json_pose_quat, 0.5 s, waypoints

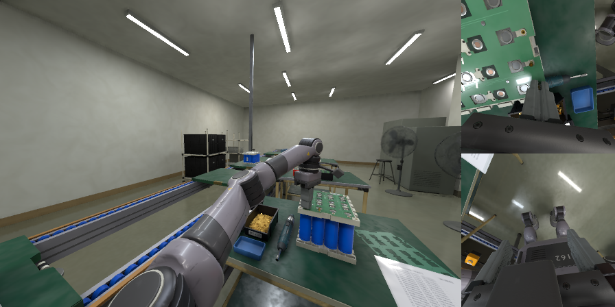R 341 20 359, 0 0 -100, 0 -100 0, 94. L 508 519 165, -1 1 -100, -95 -32 1, 4. Camera 86 88 407, 30 95 -11, 95 -30 0
{"right": {"position": [0.341, 0.020, 0.359], "rotation": [0.001, -1.000, 0.000, 0.000], "gripper": 0.094}, "left": {"position": [0.508, 0.519, 0.165], "rotation": [0.000, 0.813, -0.583, -0.008], "gripper": 0.004}}

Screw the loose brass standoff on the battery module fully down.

{"left": {"rotation": [0.001, 0.400, -0.916, -0.006], "gripper": 0.000}}
